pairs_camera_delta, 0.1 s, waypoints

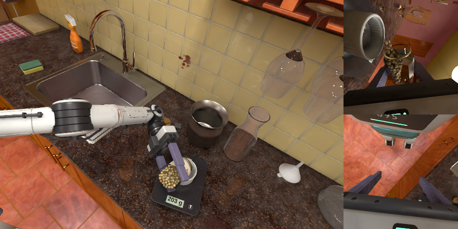R -306 209 269, -12 67 73, 9 -72 68, 128. L 16 204 576, 35 79 -51, 49 -61 -62, 70. Camera 677, 12 -68 -73

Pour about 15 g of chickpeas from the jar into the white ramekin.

R: position x=+0 y=+0 z=+0 | L: position x=+3 y=-6 z=-2 rotation rx=-3.3 ry=-2.7 rz=+2.1 grip=-4
